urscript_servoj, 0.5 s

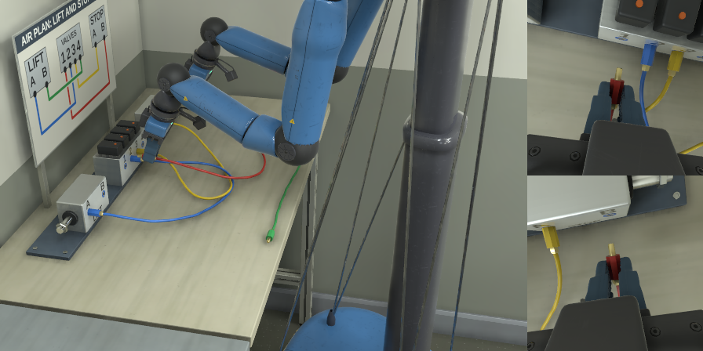R joints -10 14 94 0 -88 -3, 589 -129 90, 34 6 -94, 21 -98 2, 14. L joints -4 1 111 -1 -91 18, 514 195 93, 36 0 -93, 24 -97 9, 14. Torso joints 775. Base. Camera -397 1483 925, 37 -78 -50, -90 -43 0
servoj([-0.1710, 0.2478, 1.6365, -0.0038, -1.5287, -0.0481]) # right
rq_move(218) # right
servoj([-0.0612, 0.0235, 1.9300, -0.0256, -1.5884, 0.3107]) # left
rq_move(218) # left
set_torso([0.775])
set_base([0.000, 0.000, 0.0000])

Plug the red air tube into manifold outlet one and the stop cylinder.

servoj([-0.1736, 0.2858, 1.4990, -0.0022, -1.4482, -0.0567]) # right
rq_move(255) # right
servoj([-0.0500, 0.0633, 1.7935, -0.0017, -1.5137, 0.2973]) # left
rq_move(255) # left
set_base([0.000, 0.000, 0.0001])
